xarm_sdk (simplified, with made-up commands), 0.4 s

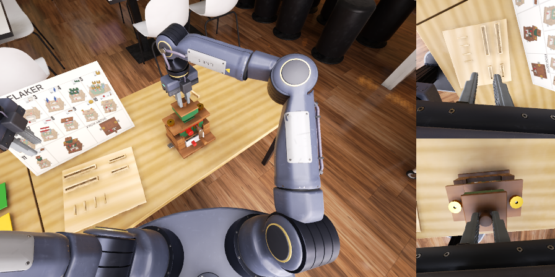R 532 27 219, -1 -2 -100, 50 -86 1, 20. L 345 423 296, 0 -1 -100, 100 5 0, 25. Base. Camera 42 -6 732, 53 -6 -84, -11 -99 0
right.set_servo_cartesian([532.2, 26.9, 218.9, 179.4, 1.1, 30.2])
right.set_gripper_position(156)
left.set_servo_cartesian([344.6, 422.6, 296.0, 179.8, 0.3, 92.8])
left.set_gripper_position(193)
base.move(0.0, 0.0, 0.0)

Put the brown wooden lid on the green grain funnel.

right.set_servo_cartesian([532.0, 26.9, 222.8, 179.3, 1.2, 30.2])
right.set_gripper_position(241)
left.set_servo_cartesian([344.8, 422.8, 296.0, 179.8, 0.3, 92.8])
base.move(0.1, 0.0, 0.0)
